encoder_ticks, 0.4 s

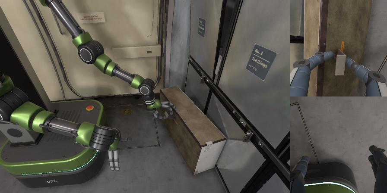R joints 13 -14 88 43 -81 73, 360 -199 229, 5 4 -100, -11 -99 -5, 126, tips 0 -75 146, 12 74 147, -12 74 147. L joints -23 23 44 3 -57 28, 647 21 253, 75 -1 -66, -66 -16 -74, 40, tips 0 20 144, 12 -20 146, -12 -55 147. Torso joints 209. Camera 491 -630 872, 3 81 -59, 100 -7 -4
2190,1891,3053,2542,1130,2881,126,0,-75,146,12,74,147,-12,74,147,1788,2312,2550,2078,1401,2365,40,0,20,144,12,-20,146,-12,-55,147,209

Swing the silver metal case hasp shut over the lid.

2191,1891,3052,2542,1131,2880,126,0,-75,146,12,74,147,-12,74,147,1815,2349,2560,2094,1333,2333,26,0,11,142,12,-13,145,-12,-46,147,209
